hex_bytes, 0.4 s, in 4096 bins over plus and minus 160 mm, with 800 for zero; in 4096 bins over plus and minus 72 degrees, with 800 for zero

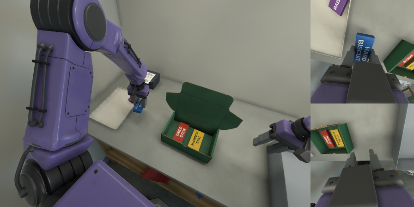R 388 463 206, -23 97 12, 85 25 -46, 42. L -81 545 479, 0 100 1, 96 0 -29, 44. Base. Head 34 49. Camera 663, 0 75 66, 100 0 0

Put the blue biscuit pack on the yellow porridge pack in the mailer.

8008008008008008008CA70ED597EC7FF8068858FD800800800800800
